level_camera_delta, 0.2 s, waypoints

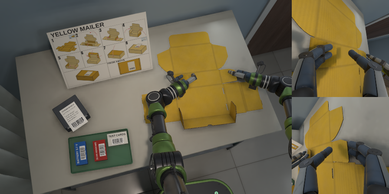R 442 1308 584, -51 67 54, 83 55 10, 40, tips 0 -29 145, 12 28 147, -12 28 147. L 210 1298 557, 44 59 68, 78 -63 4, 40, tips 0 29 145, 12 -27 146, -12 -28 146. Base. Camera 2144, 1 94 33, 100 -1 0

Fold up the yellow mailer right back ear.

R490490500500501499501t500499500i500501499m500499500 L501511497499500499516t500500500i500500501m500469501 B500500500
